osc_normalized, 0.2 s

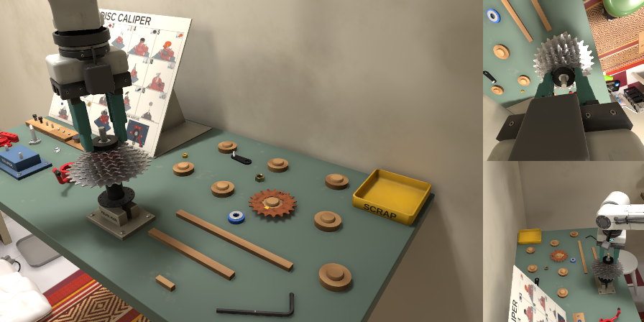R 580 205 153, 0 0 -100, -99 14 0, 40. Base. Camera 363 -317 395, 60 63 -48, 71 -70 -2

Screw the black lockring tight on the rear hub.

[-0.001, -0.001, -0.002, -0.001, 0.001, -0.717, 0.37, 0.000, 0.000, 0.000]
